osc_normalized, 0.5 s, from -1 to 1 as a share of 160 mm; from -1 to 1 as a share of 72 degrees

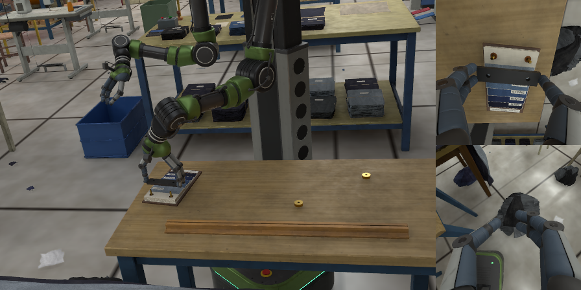R 453 -356 1032, 67 6 -74, 9 -100 0, 24, tips 0 -21 145, 12 20 147, -12 20 147. L 572 174 924, -1 2 -100, 51 -86 -2, 103, tips 0 60 146, 12 -60 147, -12 -60 147. Base. Camera 1219 1368 1670, -53 -73 -44, -77 63 -12

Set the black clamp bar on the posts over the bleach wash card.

[0.000, 0.000, 0.000, 0.000, 0.000, 0.000, 0.62, 0.000, 0.000, 0.000, 0.000, 0.000, 0.000, 0.000, 0.000, 0.000, 0.041, 0.023, -0.004, 0.000, 0.000, 0.000, -0.40, 0.000, 0.000, 0.000, 0.000, 0.000, 0.000, 0.000, 0.000, 0.000, 0.000, 0.000, 0.000]
